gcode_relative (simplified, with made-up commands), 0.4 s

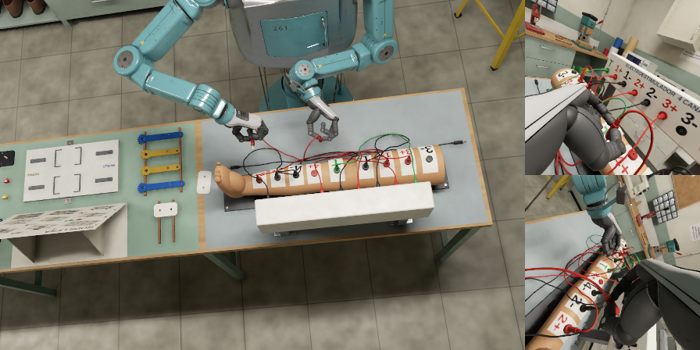R 442 -164 275, 39 -1 -92, 1 100 0, 1, tips 17 35 107, 18 57 108, 7 44 65. L 439 36 200, 86 -32 -39, -35 -94 0, 1, tips 18 -34 106, 18 -57 108, 7 -44 66. Base. Camera 1070 14 1808, -32 -10 -94, 8 99 -13

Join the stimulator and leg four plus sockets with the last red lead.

T1 G91 G1 X0.0 Y0.0 Z0.0 A0.0 B0.0 C0.0 S0.0
T2 G91 G1 X43.5 Y-18.3 Z8.6 A0.2 B-1.2 C0.1 S0.0
